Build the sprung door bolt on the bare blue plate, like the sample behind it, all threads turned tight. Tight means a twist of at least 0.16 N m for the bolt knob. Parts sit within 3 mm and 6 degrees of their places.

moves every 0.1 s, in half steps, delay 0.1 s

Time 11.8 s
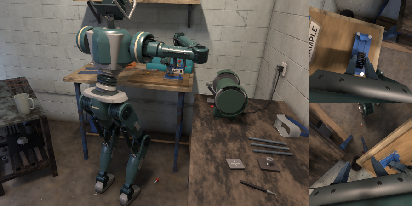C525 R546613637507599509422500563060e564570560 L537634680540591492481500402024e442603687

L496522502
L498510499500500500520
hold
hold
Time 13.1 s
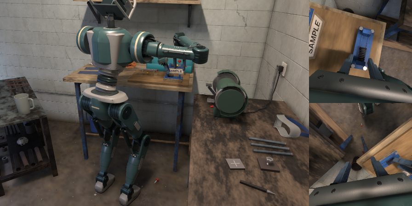C525 R546613637507599509422500563060e564570560 L530632683540591492481500402044e437605690

L415498561500500497500e420526537
L411512566e416528530
L410516567498500499500e411522529
L413516567e412516525
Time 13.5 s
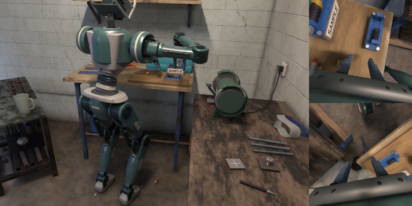C525 R546613637507599509422500563060e564570560 L509632698543590492481500402047e415611700

L414516566500500497500e415512519
L417514563e417508513
L423512558e428504509
L444510544500500500500
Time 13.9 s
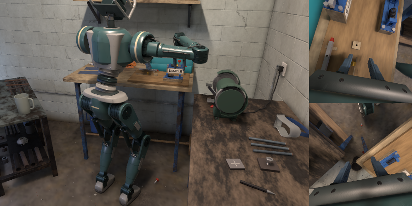C525 R546613637507599509422500563060e564570560 L491635712544589492481500402047e397613703

L466506526
L485504511
hold
hold
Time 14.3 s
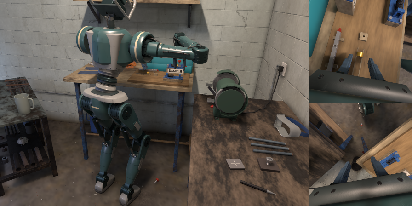C525 R546613637507599509422500563060e564570560 L487636716544589492481500402047e393613704

hold
L506510500
L511522499
L517536499498500499500
L521542497498500499490
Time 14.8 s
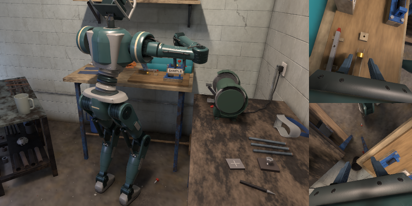C525 R546613637507599509422500563060e564570560 L488638716544589492481500402047e394614703

L520538496
L513528498
L507516498
L503504500
